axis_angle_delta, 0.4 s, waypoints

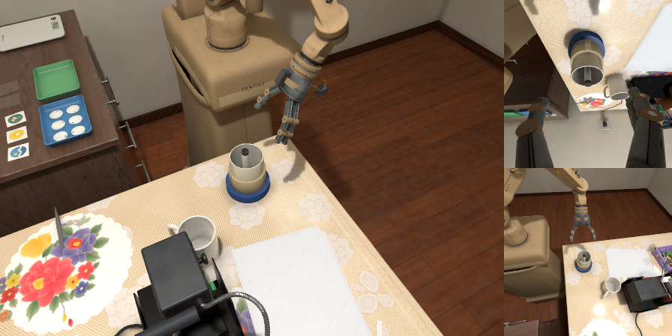R 381 -37 204, -2 -54 -84, 100 -4 1, 106, tips 0 -61 122, 10 60 123, -10 59 123. Camera 883 -314 738, -58 26 -77, 44 90 -2

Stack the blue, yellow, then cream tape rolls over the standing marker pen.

position: 0.0 0.3 0.1; rotation: 0.38 0.84 -0.38 0.1; gripper: 10.6; thumb: 0.0 0.0 0.0; index: 0.0 0.0 0.0; middle: 0.0 -0.1 0.0
